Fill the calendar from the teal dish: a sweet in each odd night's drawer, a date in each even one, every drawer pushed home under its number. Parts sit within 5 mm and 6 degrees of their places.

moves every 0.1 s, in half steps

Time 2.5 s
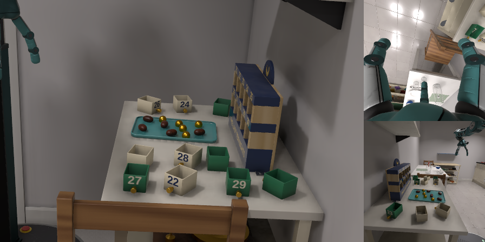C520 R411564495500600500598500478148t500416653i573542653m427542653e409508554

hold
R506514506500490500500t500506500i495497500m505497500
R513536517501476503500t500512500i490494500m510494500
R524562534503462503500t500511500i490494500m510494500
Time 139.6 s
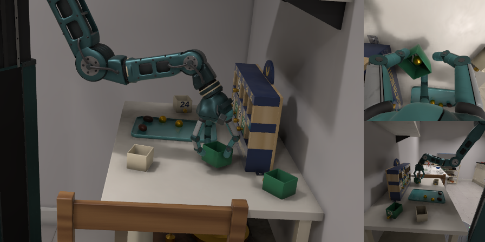C520 R529631554501600500408501538062t500456652i525515650m461523653e448580572

R498510499503500499500t500510498i501501500m514493497
R496518499t500512497i498499499m516491496
R497518497t500513497i496498499m517491496
R501510498502500501500t500510498i497499499m513493497
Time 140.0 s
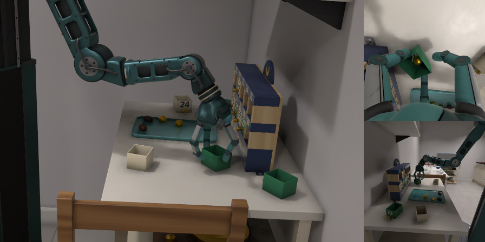C520 R529634554501600501408501538061t500456652i524514649m461522653e447581572

Rt500503500i501500501m504498500
R500500500t500499500i503502501m499500500
Rt500498500i504502501
Rt500498500i504502500m499501500
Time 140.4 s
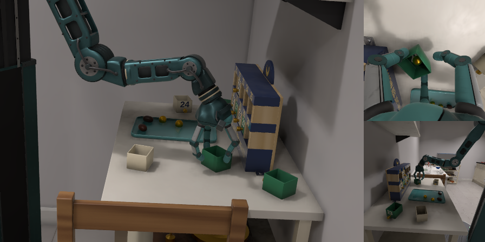C520 R529634554501600502408500538066t500453653i527515650m459523653e447581572

R500500500t500498500i503502500m498501500
Rt500495500i507504501m495503500
Rt500494500i514508502m495503500
Rt500497500i513508502m497502500
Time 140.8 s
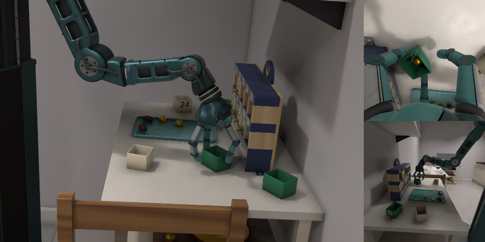C520 R529634554501600502408500538081t500448653i537521652m455526653e447581572

Ri510506501m500500499
R500498500t500501500m501499500
R500490500
R500480500
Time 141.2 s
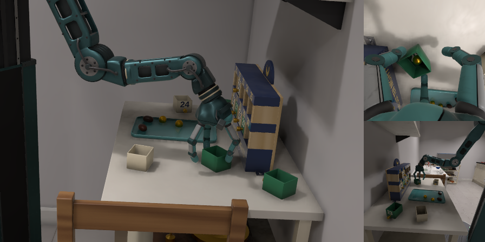C520 R529633554501600502408500538086t500448653i544525652m456526653e447581572

R500462500
R500452500500504500500
R498464506501526496500
R498484512502550494500t500503500i498499500m502499500
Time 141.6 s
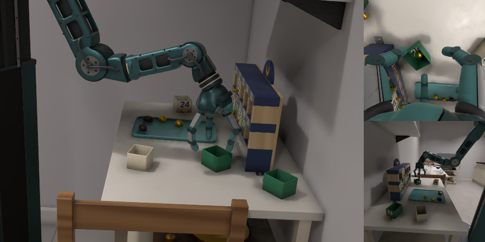C520 R529625555503600502413501549085t500449653i544525652m456526653e448580572

R497498516503566492500t500505500i496497500m504498500
R498500518503570491500t500505500m504498500
R497500520501574490500t500502500
R497500520501574490500t500507499i492495499m508495499
